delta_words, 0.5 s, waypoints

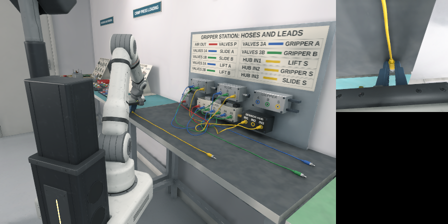R -228 393 1283, -29 87 40, -81 0 -58, 11. Base. Camera 408, 1 30 95, 100 -2 0

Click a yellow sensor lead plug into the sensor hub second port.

R right 29 up 83 near 28 cw 8 close 11 B500500500
